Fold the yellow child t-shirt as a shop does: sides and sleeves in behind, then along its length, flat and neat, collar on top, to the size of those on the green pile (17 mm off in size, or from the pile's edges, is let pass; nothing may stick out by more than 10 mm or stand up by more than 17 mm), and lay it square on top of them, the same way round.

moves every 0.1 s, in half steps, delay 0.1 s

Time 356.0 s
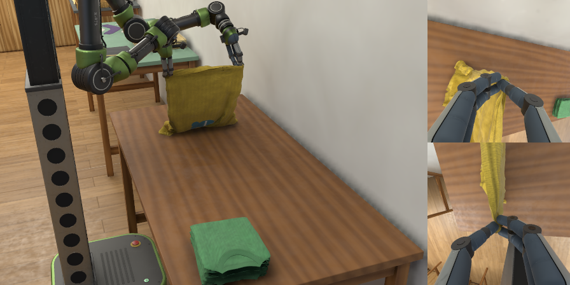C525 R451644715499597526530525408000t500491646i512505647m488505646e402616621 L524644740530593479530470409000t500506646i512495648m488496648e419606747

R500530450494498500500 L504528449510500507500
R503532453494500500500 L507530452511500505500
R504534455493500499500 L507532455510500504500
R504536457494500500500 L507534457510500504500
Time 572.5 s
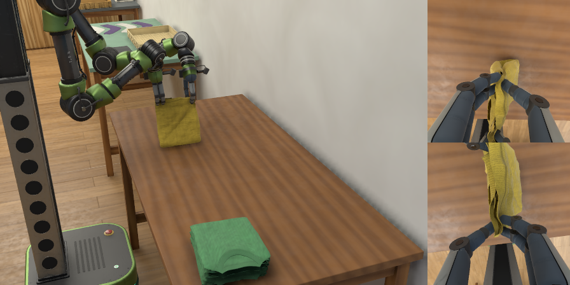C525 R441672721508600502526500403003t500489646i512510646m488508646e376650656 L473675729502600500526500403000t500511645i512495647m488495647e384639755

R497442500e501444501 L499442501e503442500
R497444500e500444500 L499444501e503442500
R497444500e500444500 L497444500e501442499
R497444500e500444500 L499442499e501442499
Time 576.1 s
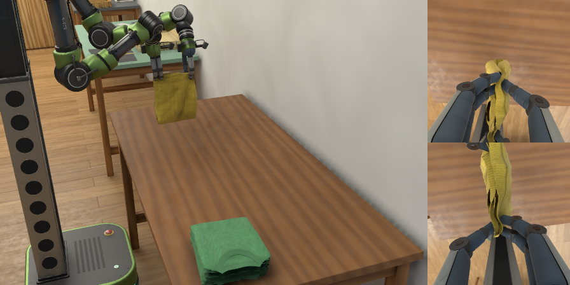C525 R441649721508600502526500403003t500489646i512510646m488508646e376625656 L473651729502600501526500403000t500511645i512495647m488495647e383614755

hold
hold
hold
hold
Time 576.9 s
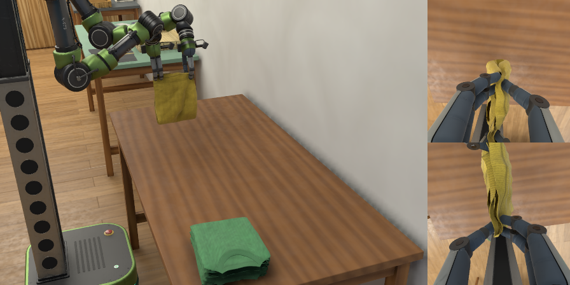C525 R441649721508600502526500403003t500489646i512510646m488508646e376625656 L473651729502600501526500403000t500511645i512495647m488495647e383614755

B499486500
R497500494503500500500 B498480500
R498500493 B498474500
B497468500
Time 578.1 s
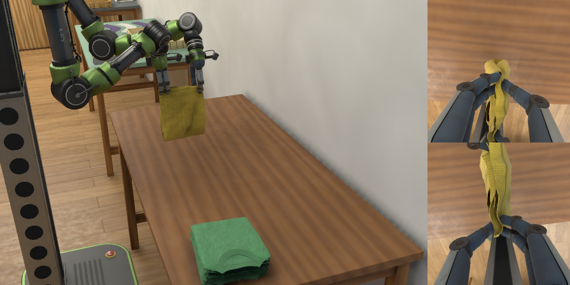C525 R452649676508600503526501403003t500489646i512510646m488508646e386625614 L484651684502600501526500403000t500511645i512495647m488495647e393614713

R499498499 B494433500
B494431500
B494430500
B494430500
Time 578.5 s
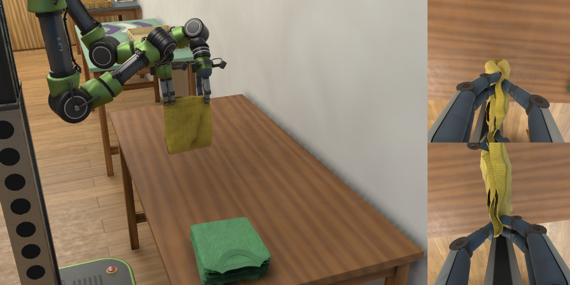C525 R459649644508600503526501403003t500489646i512510646m488508646e394625579 L492651653502600501526500403000t500511645i512495647m488495647e402614678

B494430500
B494430500
B495431500
B495432500
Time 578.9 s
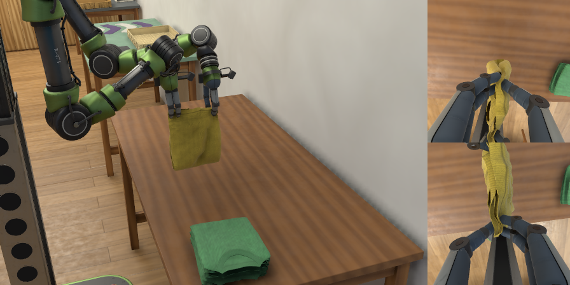C525 R466649615508600503526501403003t500489646i512510646m488508646e401625550 L499651624502600501526500403000t500511645i512495647m488495647e409614649

B495434500
B494436500
B495439500
B495442500
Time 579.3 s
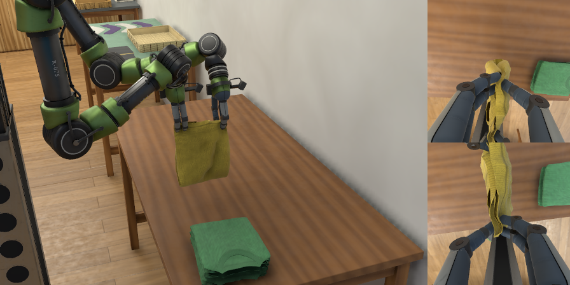C525 R472649592508600503526501403003t500489646i512510646m488508646e406625530 L505651600502600501526501403000t500511645i512495647m488495647e414614629

B496446500
B496450500
B496454500
B496459500
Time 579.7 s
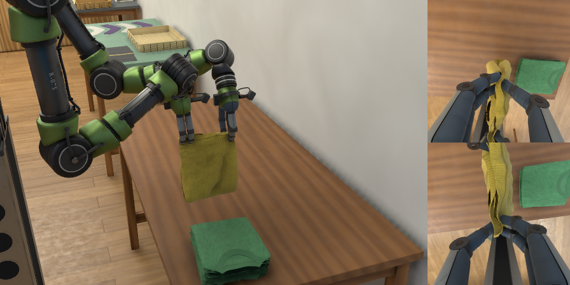C525 R478649568508600503526501403003t500489646i512510646m488508646e413625503 L510651576502600501526501403000t500511645i512495647m488495647e420614602

B497464500
B498469499
B498475499
B498481500
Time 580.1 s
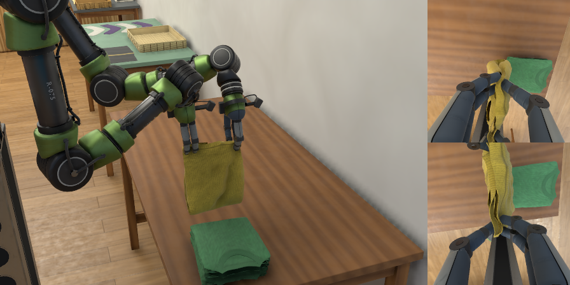C525 R481649555508600503526501403003t500489646i512510646m488508646e415625492 L513651564502600501526501403000t500511645i512495647m488495647e423614591

B499487501
B499492500
hold
hold
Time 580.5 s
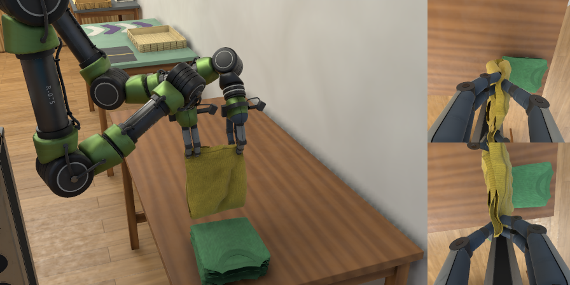C525 R482649551508600503526501403003t500489646i512510646m488508646e416625486 L514651559502600501526501403000t500511645i512495647m488495647e424614585

hold
hold
hold
hold
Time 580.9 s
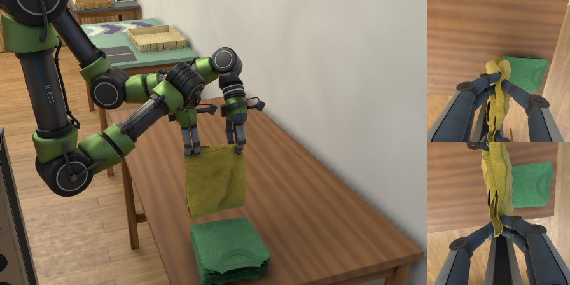C525 R482649551508600503526501403003t500489646i512510646m488508646e416625486 L514651559502600501526500403000t500511645i512495647m488495647e424614585

hold
hold
hold
hold
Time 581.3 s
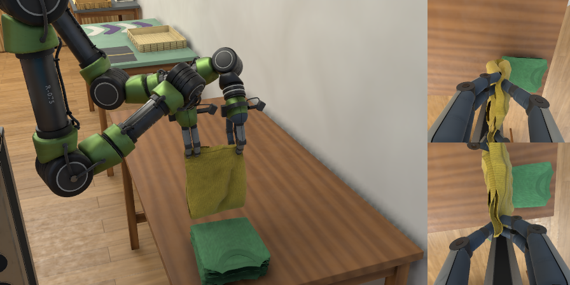C525 R482649551508600503526501403003t500489646i512510646m488508646e416625486 L514651559502600501526500403000t500511645i512495647m488495647e424614585

hold
hold
hold
hold
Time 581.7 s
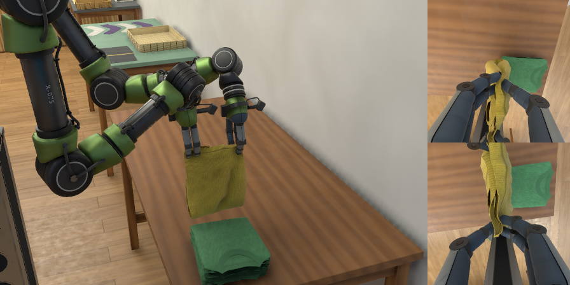C525 R482649551508600503526501403003t500489646i512510646m488508646e416625486 L514651559502600501526500403000t500511645i512495647m488495647e424614585

R496500504 L497500503
R496502510503500500500 L497502506503500500500
R495506514504500501500 L496506507
R493506516507500501500 L495506509504500501500
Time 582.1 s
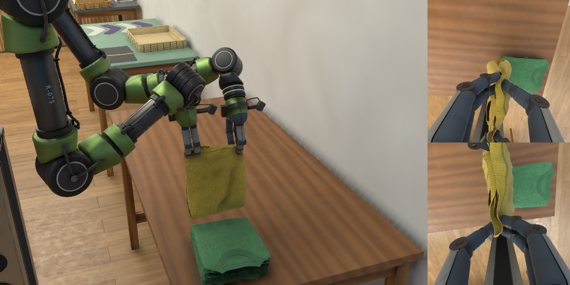C525 R482649552508600504526502403003t500489646i512510646m488508646e416625486 L514651560502600502526501403000t500511645i512495647m488495647e424614585

R493508516509500503500 L496508510504500501500
R493510519509500503500 L495510511506500500500
R493512519510500504500 L496512513506500500500
R492514520511500502500 L495514511506500500500
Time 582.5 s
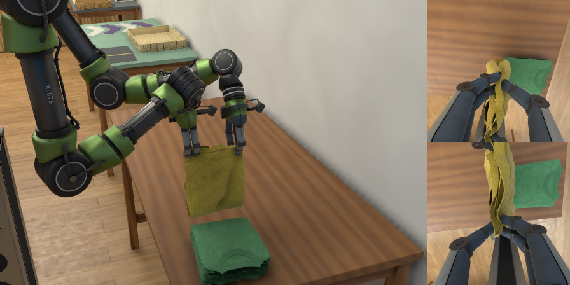C525 R481651555506599509526507404003t500489646i512510646m488508646e416625485 L514653562502600505526504403000t500511645i512495647m488495647e424614585

R493518519511500502500 L495516511507500501500
R493522519511500502500 L496520510507500501500
R493526516511500502500 L496524510507500501500
R493528513511500502500 L497528509507500501500
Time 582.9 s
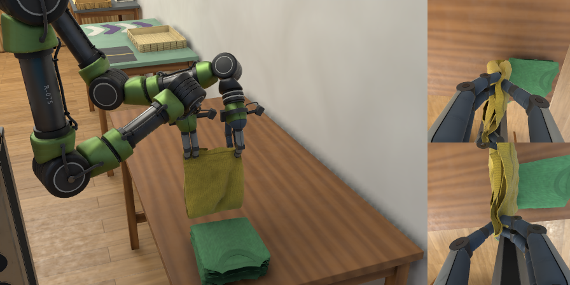C525 R480654558505599515525513404003t500489646i512510646m488508646e415625485 L513657563501600508526508404000t500511645i512495647m488495647e423614585

R495530509509500503500 L497532506507500501500
R499532504509500503500 L499532501507500501500
R500532497509500503500 L500532497507500501500
R501530490509500503500 L500528492507500501500
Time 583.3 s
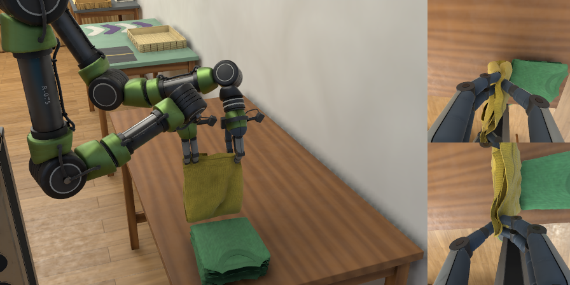C525 R480659560503598519525518405003t500489646i512510646m488508646e414625484 L513661564500599512526511404000t500511645i512495647m488495647e423614585

R502526483509500503500 L502526486509500503500
R505522474507500501500 L504520479509500503500
R507516466507500501500 L506516473509500503500
R509512459 L507512466509500503500
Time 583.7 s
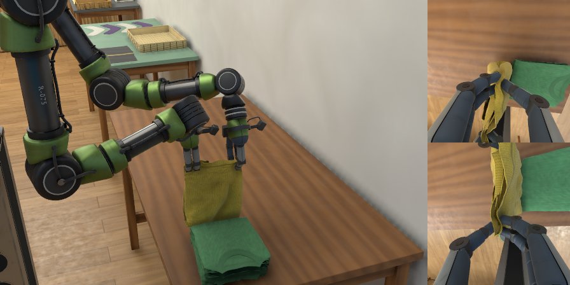C525 R481663557502597524525522406003t500489646i512510646m488508646e411625483 L514666562498599516525516405000t500511645i512495647m488495647e425614583

R510510454504500501500 L507510463509500503500
R510510454504500501500i500488495 L509510462509500503500
R508512453504500501500 L509510462509500503500
R510512454506500503500 L507510460509500503500
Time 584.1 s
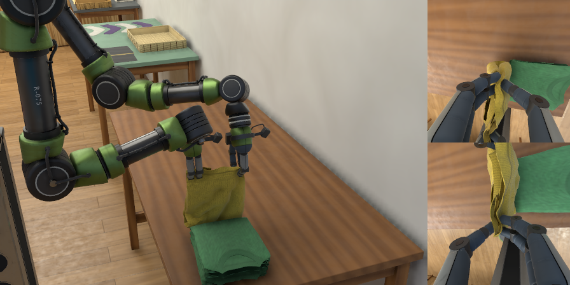C525 R483665549501596527525526407003t500489646i512510646m488508646e409625482 L516668555497598522525522406000t500511645i512495647m488495647e429611579

R510512454506500503500 L506512462509500503500
R510514457506500503500 L507512463509500503500
R507516460506500503500 L505514466507500501500
R506516462507500501500 L506512467507500501500
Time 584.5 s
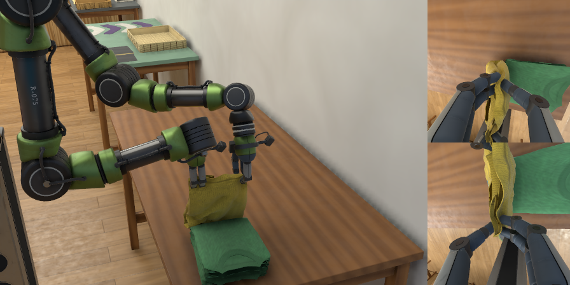C525 R485668541499595530524530408003t500489646i512510646m488508646e407625482 L517670549495596527525527407000t500511645i512495647m488495647e433608575

R505514466 L503514470507500501500
R505514469506500500500 L503512473507500501500
R503514473504500501500 L502512474507500501500
R504512476504500501500 L504510479
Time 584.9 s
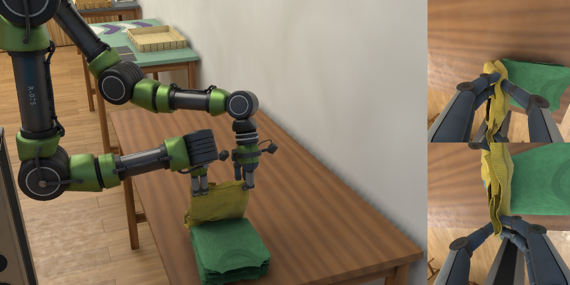C525 R486670537499594533524533409003t500489646i512510646m488508646e407625483 L518672545494595530524531408000t500511645i512495647m488495647e435605572

R502506483 L502506486
R500502492501500501500
L499498499500500500500
L496498502
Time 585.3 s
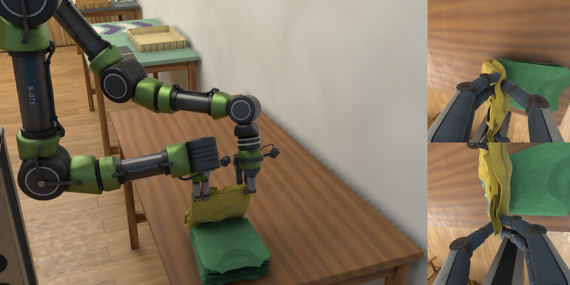C525 R487671534498594535524534409003t500489646i512510646m488508646e407625483 L519674543494595532524532409000t500511645i512495647m488495647e437603570

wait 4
L497498503
hold
hold
L497498503
R497500503 L496498504 B500499500
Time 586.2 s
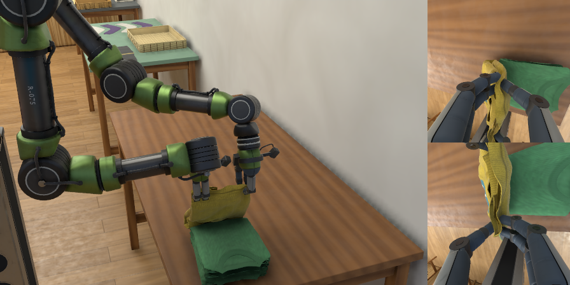C525 R487671534498594535524534409003t500489646i512510646m488508646e407625483 L519674543493595532524532409000t500511645i512495647m488495647e437603570

R495500506 L495498506 B500498500
R493500507 L492498509 B501496500
R493498510 L492498512 B501495500
R490498513 L492500514 B501494500
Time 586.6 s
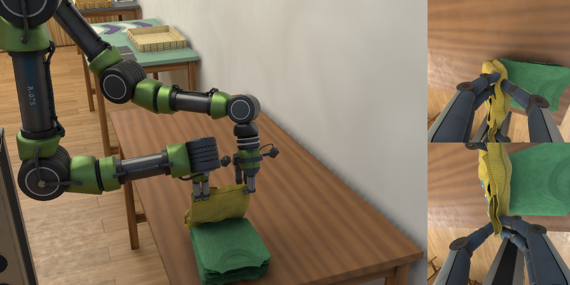C525 R487671534498594535524534409003t500489646i512510646m488508646e407625482 L519674543493595532524532409000t500511645i512495647m488495647e437604569

R491498516 L491500516 B501493500
R488498519 L488500519 B501492500
R488500522 L486498520 B501491500
R485500525 L487496523 B502489500
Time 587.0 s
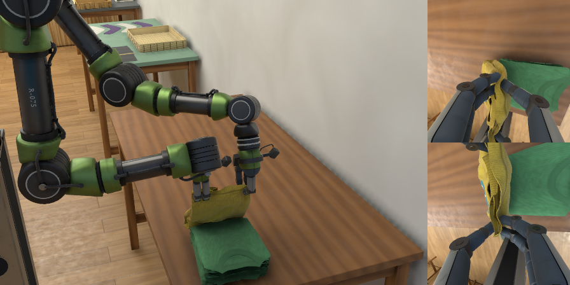C525 R487671534498594535524534409003t500489646i512510646m488508646e408625478 L519674543494595532524532408000t500511645i512495647m488495647e436606568

R484500526 L484498526 B502488500
R485498527 L484500529 B502488500
R484498529 L484500529 B502487500
R481498532 L481498532501500501500 B502486500
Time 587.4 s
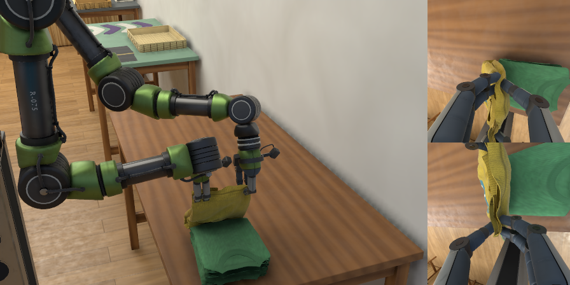C525 R487672533498594535524534409003t500489646i512510646m488508646e410624473 L519674542494595532524532408000t500511645i512495647m488495647e436609566

R478498535 L481498535 B502485500
R480498536 L480498536 B502485500
R478498537 L478498537 B503484500
R478498537 L478498537 B503484500
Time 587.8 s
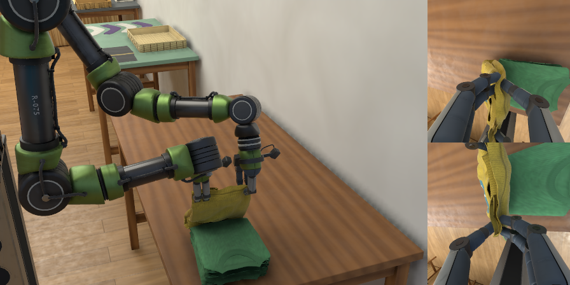C525 R487671533498594535524534409003t500489646i512510646m488508646e411624468 L519674542493594532524533409000t500511645i512495647m488495647e435611563

R478498537 L480498539 B503483500
R480500539 L479500540 B502483500
R479500540 L479498540 B502483500
R476498540 L476498540 B502483500
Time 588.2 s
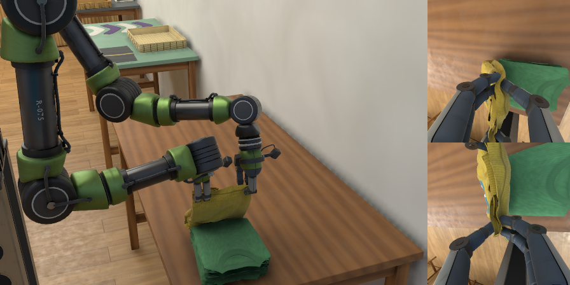C525 R488672533498594535524534409003t500489646i512510646m488508646e415624460 L519674542493594532524533409000t500511645i512495647m488495647e435613560

R476498540 L477498542 B503483500
R477498542 L477500542 B503483500
R479500540 L479500540 B503483500
R479498540 L479500540 B503483500
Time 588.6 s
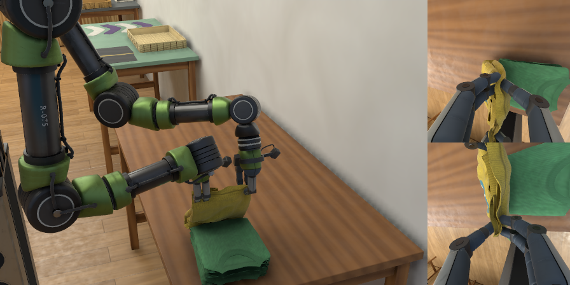C525 R487671533498594535524534409003t500489646i512510646m488508646e419624453 L519674542493594532524533409000t500511645i512495647m488495647e434616556

R477498539 L477498539 B503483500
R478498537 L478498537 B502484500
R478498537 L478498537 B502484501
R480498536 L480498536 B502485500
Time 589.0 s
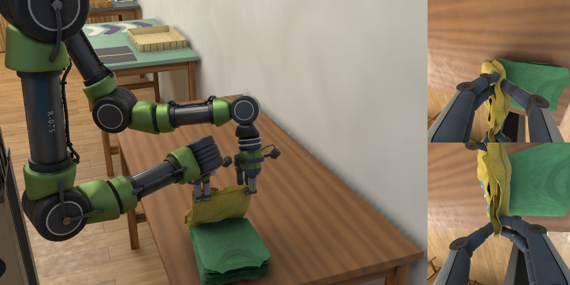C525 R487672533498594535524534409003t500489646i512510646m488508646e424624445 L519674542493594532524533409000t500511645i512495647m488495647e433618551

R480498536 L480498536 B502485500
R483500533 L483500533 B502486500
R483500530 L483498530 B502487500
R482500527 L484498529 B502488500
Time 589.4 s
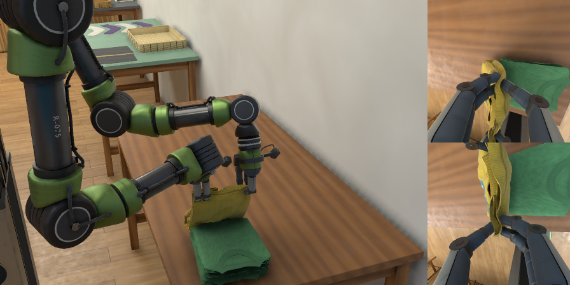C525 R487671533498594535524534409003t500489646i512510646m488508646e428625441 L519674542493594532524533409000t500511645i512495647m488495647e433619548

R484498526 L484498526 B502489500
R484498526 L485498525 B502490500
R487498523 L487498523 B501491500
R488498522 L488500522 B501492500
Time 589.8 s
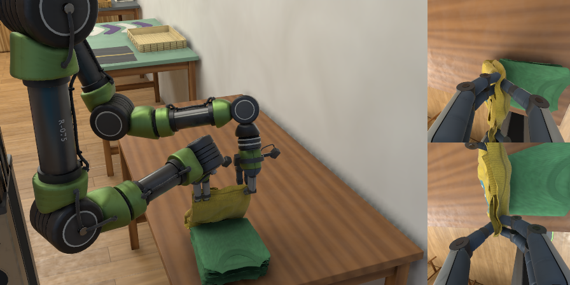C525 R487671533498594535524534409003t500489646i512510646m488508646e431625437 L519674543493594532524533409000t500511645i512495647m488495647e432620546

R489498517 L489498517 B501493500
R490498513 L489500514 B501494500
R492500512 L492498512 B501495500
R492500509 L492500509 B501497500
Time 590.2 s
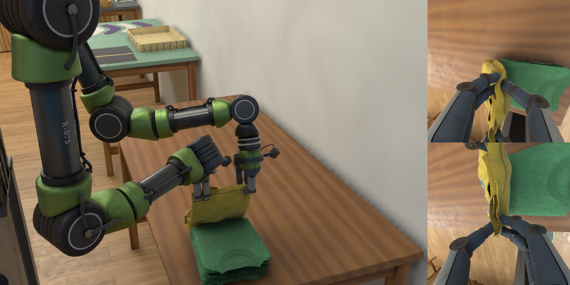C525 R487671534498594535524534409003t500489646i512510646m488508646e433625435 L519674543493594532524533409000t500511645i512495647m488495647e432620544

R495500506 L495498506 B500498500
hold
hold
R497498500
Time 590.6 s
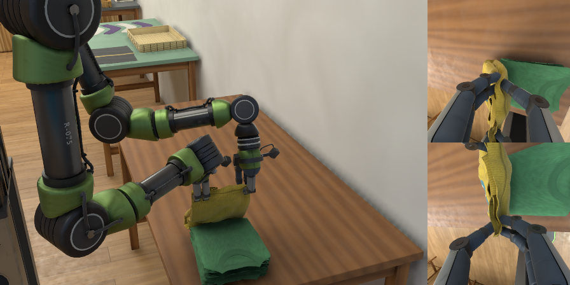C525 R487672534498594535524534409003t500489646i512510646m488508646e434625434 L519674543493594532524533409000t500511645i512495647m488495647e432621543

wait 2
R499498499
Re500510500 L499496499e503508500
Re501520501 Le503520500
Re501532501 Le504530501
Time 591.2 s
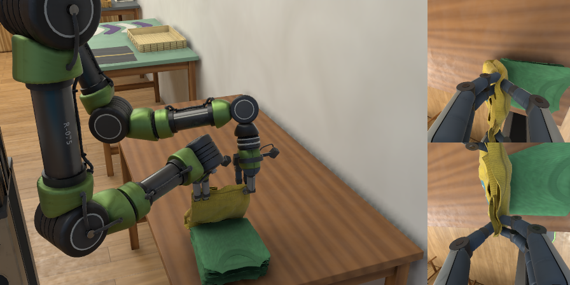C525 R487671534498594535524534409003t500489646i512510646m488508646e434626434 L518674543493594532524533409000t500511645i512495647m488495647e432622543

Re503538503 L497498500e506536500
Re503538503 Le506536500
Re503532503 L497500500e506530500
R497500500 Le506520500
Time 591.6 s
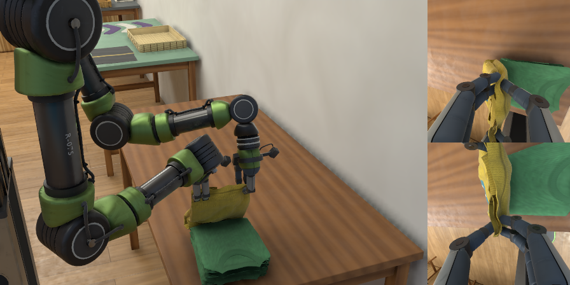C525 R487671534498594535524534409003t500489646i512510646m488508646e434630434 L518674543493594532524533409000t500511645i512495647m488495647e432626543

hold
hold
hold
R500504492501500501500 L501504493501500501500
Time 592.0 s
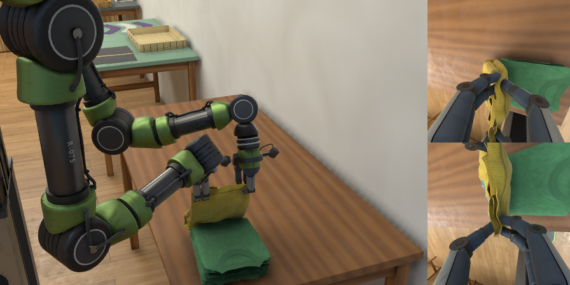C525 R487671534498594535524534409003t500489646i512510646m488508646e434633435 L518674543493594532524533409000t500511645i512495647m488495647e433629543

R502508486504500501500 L501508487504500501500
R504514479 L504512479
R505516474507500501500 L504514476507500501500
R503518470507500501500 L505516472509500503500
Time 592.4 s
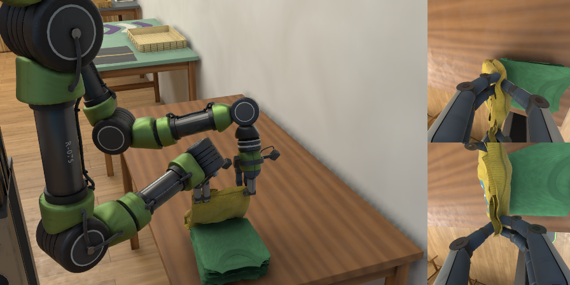C525 R487673532497593537524536410003t500489646i512510646m488508646e433633433 L519675541492594534524535409000t500511645i512495647m488495647e434628542

R506520467509500503500 L506518470509500503500
R506524464509500503500 L506522467510500504500
R507526463509500503500 L507524466510500504500
R506528462509500503500 L506526464510500504500
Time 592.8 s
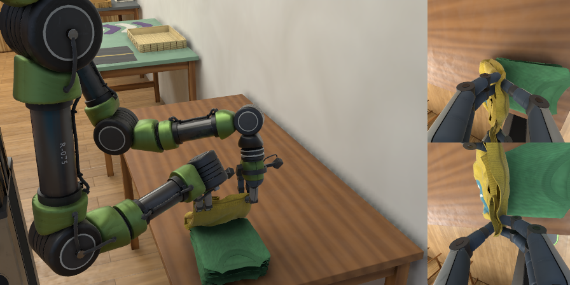C525 R488676527496591540523540411003t500489646i512510646m488508646e430633432 L520678537491592538523539411000t500511644i512495647m488495647e435628540

R507530460510500504500 L507526463510500504500
R507532460511500505500 L507528463511500502500
R507534460511500505500 L507530463513498504500
R506532462511500505500 L506530464513498504500
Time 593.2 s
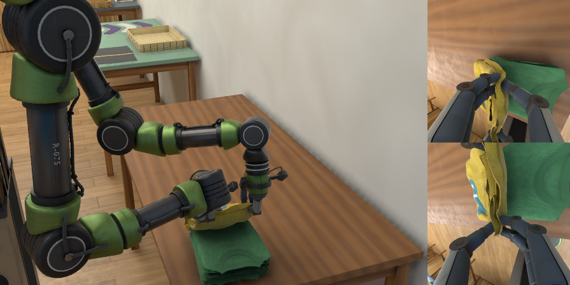C525 R490681520494588546522546414003t500489646i512510646m488507646e426632431 L522683531488589544522546414000t500510644i512495647m488495647e440626536

R506532464510498504500 L506530464510498504500
R506532467510498504500 L506528467510500504500
R506530467510500504500 L506528470510500504500
R505528469509500503500 L505524472509500503500
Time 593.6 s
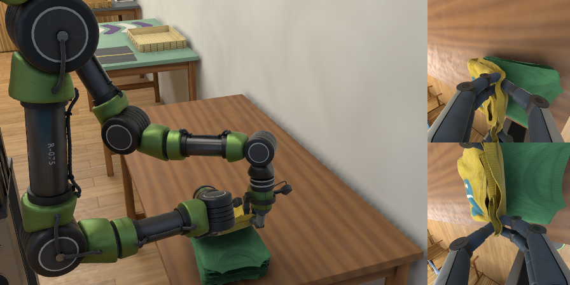C525 R491686515491586551522552417003t500489646i512510646m488507646e425632432 L523687526485586549522551417000t500510644i512495647m488495647e443624534

R503526473509500503500 L505522474507500504500
R504522476506500503500 L502520477506500503500
R504520479506500503500 L502518480506500503500
R504518481506500503500 L502516483506498503500
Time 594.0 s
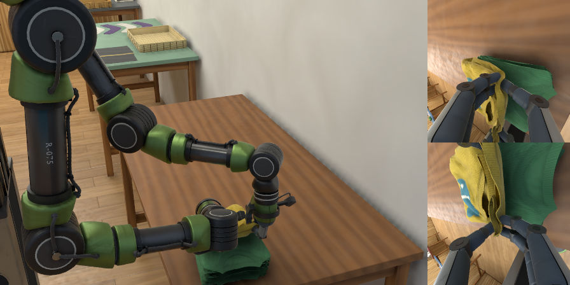C525 R492691511490583555521556420003t500489646i512510646m488507646e425632433 L524691522483583554520556420000t500510644i512495647m488495647e448621530

R501516484 L502514486
L501508490
hold
L499500499500500500500
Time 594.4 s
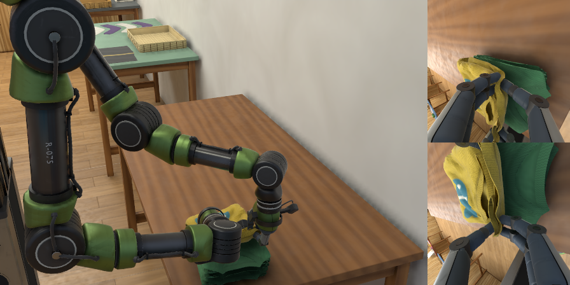C525 R493693508489581557520558421003t500489646i512510646m488507646e425632434 L524694519482581556520558421000t500510644i512495647m488495647e451619528

hold
hold
R497500500501500501500
hold
hold
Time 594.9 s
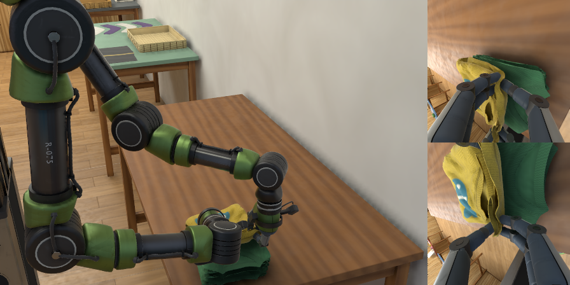C525 R493694508488581558520559422003t500489646i512510646m488507646e425632434 L524694519482581556520558421000t500510644i512495647m488495647e451619528

hold
R501498499 L499498499501500501500
R503498497503500500500 L501498496503502500500
R504500496 L504498493504502501500
R505500494504500501500 L505500491504502501500
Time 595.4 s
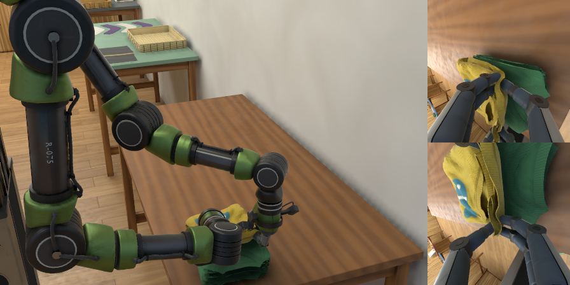C525 R493694508488580558519560422003t500489646i512509646m488507646e426632434 L525694519482580557520559422000t500510644i512495647m488495647e452618527

R507502493504500501500 L505500491506500503500
R507502493506502503500 L507500490506502503500
R505502491506502503500 L508500488506502503500
R505502491506502503500 L507502487506502503500
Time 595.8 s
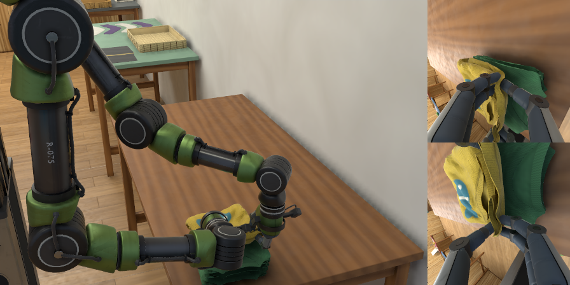C525 R495694506488579561518562424003t500489646i512509646m488507646e427633435 L526694517481578559518562424000t500510644i512495647m488495647e455616525

R505504491506502503500 L507502487506502503500
R504506493506502503500 L505504489504502504500
R504506493506502503500 L507504490504502504500
R503506494506502503500 L504504490
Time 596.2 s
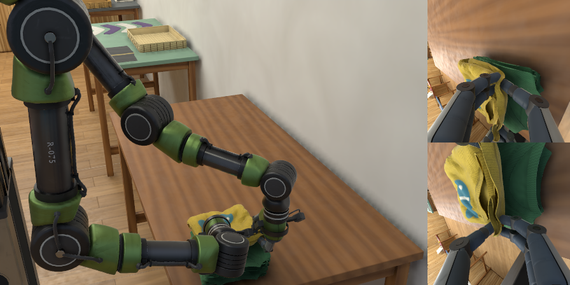C525 R496695505487577563517564425003t500489646i512509646m488507646e428633436 L527695515480576562516564425000t500510644i512495647m488495647e459613523

R503504494 L504502490504500501500
R501504496503500503500 L501502493
hold
hold
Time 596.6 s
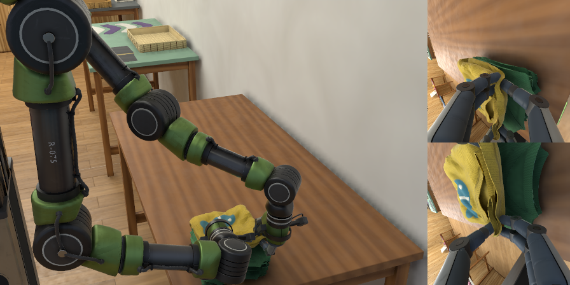C525 R497695504486575565515567427003t500489646i512509646m488507646e429633436 L528696514479574563515566427000t500510644i512495647m488495647e463608520

hold
hold
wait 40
Rt500516493i500489496m500491496 L499498499t500487495i500513494m500511495
R499498499t500507496i500497498m500499498 L499496499501502501500t500496498i500503497m500502497
